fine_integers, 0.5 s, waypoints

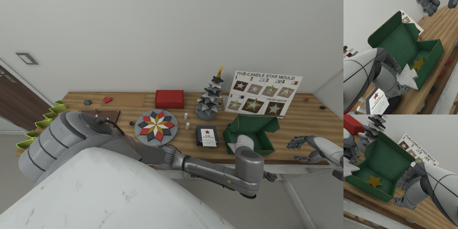R 577 -282 205, 12 8 -99, 84 53 14, 29, tips 15 28 134, 24 74 136, 6 74 135, -12 74 131. L 503 -99 130, 24 3 -97, -97 -9 -24, 22, tips 14 -22 134, 17 -72 135, 7 -48 68, -11 -46 60. Base. Head 36 51. Camera 116 42 696, 51 37 -78, 59 -81 0
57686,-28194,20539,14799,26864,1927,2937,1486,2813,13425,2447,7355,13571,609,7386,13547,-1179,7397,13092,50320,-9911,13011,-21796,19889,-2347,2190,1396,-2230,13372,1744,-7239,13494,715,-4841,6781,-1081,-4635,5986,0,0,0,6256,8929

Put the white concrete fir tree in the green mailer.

57666,-28216,20524,14800,26875,1974,2994,1442,2808,13422,2454,7390,13572,611,7390,13544,-1177,7400,13089,59946,-15922,11791,-22289,20546,-1409,663,1296,-5029,12668,2023,-4601,12563,714,-4769,6828,-1079,-4639,5979,1,63,-6,6256,8907
